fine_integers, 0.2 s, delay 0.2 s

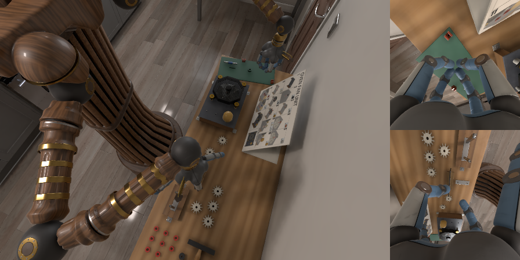R 495 -380 1136, 0 0 -100, -67 75 0, 40, tips 0 -30 179, 144 0 159, 0 30 179, -146 0 157. L 785 364 973, 0 -5 -100, 10 -99 5, 13, tips 0 18 175, 15 0 174, 0 -14 174, -14 0 174. Base. Camera 564 -538 1938, -10 39 -91, 98 22 -2
49479,-38025,113609,11196,-29349,-19,4030,0,-2994,17883,14419,1,15927,30,2996,17903,-14639,3,15701,78474,36397,97336,30865,1608,-56,1263,0,1789,17524,1485,-3,17392,13,-1434,17365,-1421,-44,17353,0,0,0

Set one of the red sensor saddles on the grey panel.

49410,-38081,113615,11198,-29354,-29,4024,0,-3001,17882,14665,1,15687,30,2984,17906,-14647,3,15692,83811,33642,96656,30604,1217,30,2734,0,2389,17924,2384,-3,17892,13,-2334,17865,-2421,-44,17853,-4,2,1
